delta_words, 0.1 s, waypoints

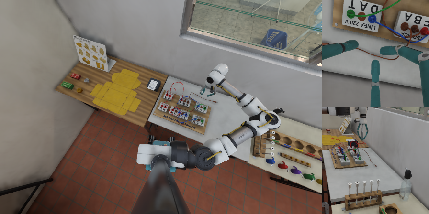R 376 875 469, 0 100 -1, -77 1 64, 34, tips 0 -40 200, 14 8 200, -13 8 200. Base. Camera 1110, 0 93 36, 100 0 0

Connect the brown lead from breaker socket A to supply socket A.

R right 110 down 20 away 10 ccw 12 tipright 1 close 1t500500500i499499500m500500500 B500500500
